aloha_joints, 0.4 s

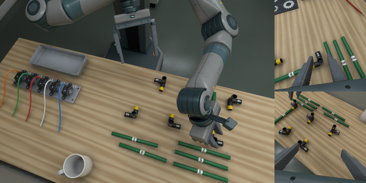R joints 71 -12 -83 110 -145 101 79, 480 265 163, 56 32 -77, 50 -87 0, 128. L joints 53 45 -38 74 25 -103 -95, 695 623 84, 9 54 -84, 99 -17 0, 42. Torso joints 743. Camera 858 419 737, -36 -18 -91, -31 95 -7
[0.931, 0.792, -0.663, 1.292, 0.428, -1.803, -1.654, 0.33, 1.241, -0.203, -1.453, 1.928, -2.539, 1.771, 1.378, 1.00, 0.743]

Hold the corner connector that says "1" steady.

[0.916, 0.783, -0.666, 1.277, 0.421, -1.785, -1.640, 0.33, 1.241, -0.203, -1.454, 1.930, -2.539, 1.772, 1.379, 1.00, 0.743]
